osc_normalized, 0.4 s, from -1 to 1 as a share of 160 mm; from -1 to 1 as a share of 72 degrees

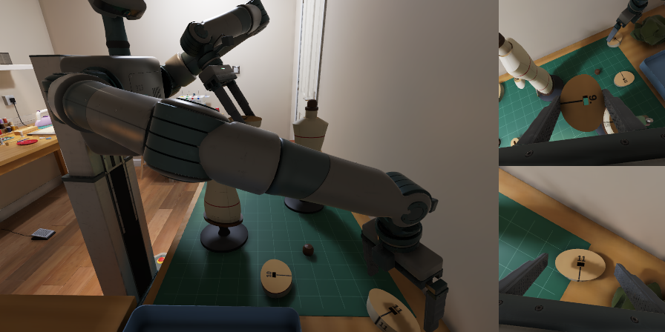R 818 -378 72, 26 13 -96, 45 -89 0, 128. L 455 -66 369, 55 -12 -83, -21 -98 0, 78. Base. Camera 563 -780 528, -13 91 -40, 99 13 -2

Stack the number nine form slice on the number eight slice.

[0.000, 0.000, 0.000, 0.000, 0.000, 0.000, -1.00, -0.280, -0.333, 0.223, 0.000, -0.001, -0.005, -0.07, 0.000, 0.000, 0.000]
